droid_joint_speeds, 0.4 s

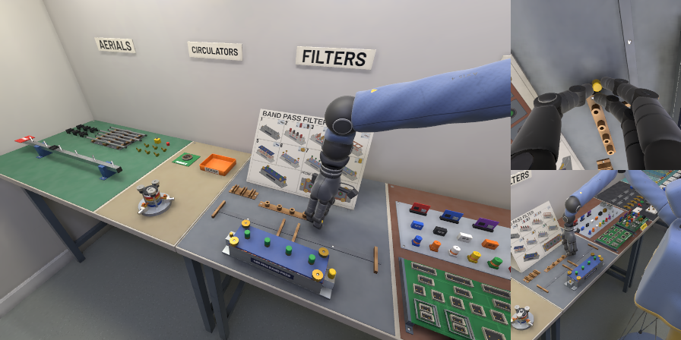R joints 113 19 -117 108 -65 17 21, 697 -4 26, -5 2 -100, -91 41 5, 4, tips 0 -15 176, 15 17 178, -15 7 176. Torso joints 595. Camera 141 25 577, 78 27 -57, 32 -95 0

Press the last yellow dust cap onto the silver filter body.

[0.10, 0.02, 0.07, 0.01, -0.08, 0.11, 0.00, 1.00, 0.000, 0.000, 0.000, 0.000, 0.000, 0.000, 0.000, 0.000, 0.000, 0.000]
